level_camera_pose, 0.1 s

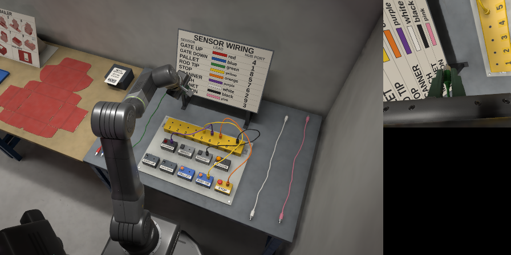R -87 1039 872, 30 87 39, -54 49 -69, 13. Base. Camera 2116, -5 84 54, 100 6 0
R478760468530587539446549431013 B500500500

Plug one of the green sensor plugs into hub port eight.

R490762456521590539420538455000
